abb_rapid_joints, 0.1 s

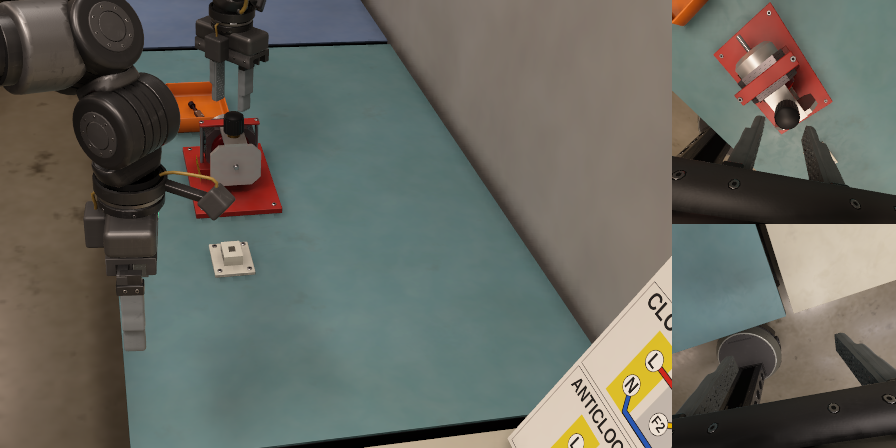R joints -28 136 36 109 -74 36 140, 452 -412 236, 0 0 -100, 0 -100 0, 110. L joints 129 13 -132 89 -59 38 -151, 574 179 174, 0 0 -100, 72 -69 0, 43. Torso joints 677. Camera 508 -1218 868, 15 82 -55, 99 -13 7
T_ROB_R: MoveAbsJ [-27.7,135.6,35.7,109.5,-73.7,36.3,139.8], vmax, fine, tool0;
T_ROB_R: g_MoveTo 110.0;
T_ROB_L: MoveAbsJ [128.8,13.2,-132.2,89.3,-58.7,38.0,-151.3], vmax, fine, tool0;
T_ROB_L: g_MoveTo 42.9;
Set_torso [677.0];

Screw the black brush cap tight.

T_ROB_R: MoveAbsJ [-27.7,135.7,35.7,109.5,-73.7,36.3,139.9], vmax, fine, tool0;
T_ROB_L: MoveAbsJ [134.1,14.2,-129.2,93.9,-61.2,40.9,-148.6], vmax, fine, tool0;
T_ROB_L: g_MoveTo 79.9;
